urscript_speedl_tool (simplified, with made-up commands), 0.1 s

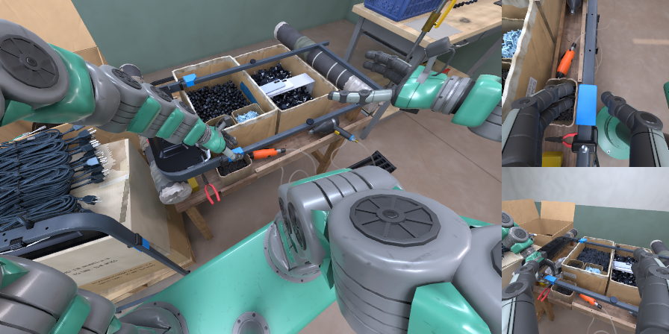R 221 256 396, -71 22 67, 67 -8 74, 126, tips 0 -75 146, 12 74 147, -12 74 147. L -53 543 425, 53 80 28, 48 -1 -88, 39, tips 0 31 147, 12 -25 146, -12 -26 147. Camera 1478, 0 84 55, 100 0 0

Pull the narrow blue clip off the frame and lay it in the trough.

right: speedl(in_tool([0.000, 0.000, 0.000, 0.00, 0.00, 0.00]), a=5)
right: rq_move(0)
right: set_thumb([0.000, 0.000, 0.000])
right: set_index([0.000, 0.000, 0.000])
right: set_middle([0.000, 0.000, 0.000])
left: speedl(in_tool([-0.014, -0.001, 0.021, 0.00, 0.00, 0.00]), a=5)
left: rq_move(188)
left: set_thumb([0.000, -0.015, -0.003])
left: set_index([0.000, 0.018, 0.000])
left: set_middle([0.000, 0.021, 0.001])
